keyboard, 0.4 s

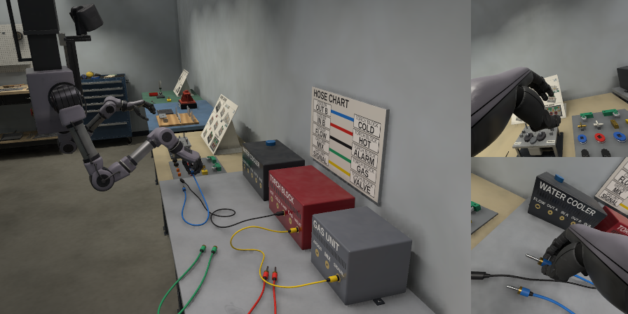R -217 625 1665, -1 98 18, 99 -2 11, 10, tips 14 33 124, 21 57 126, 5 59 125, -12 42 57, -28 39 51. L -500 466 2164, 68 73 -4, -66 58 -48, 41, tips 15 -19 124, 23 -75 125, 5 -74 125, -13 -75 122, -34 -75 109. Base. Camera 726, -1 32 95, 100 3 0

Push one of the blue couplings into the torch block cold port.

R> d17 s28 e16 j1 x10 thumb -1 -7 4 index 0 3 2 middle 0 2 2
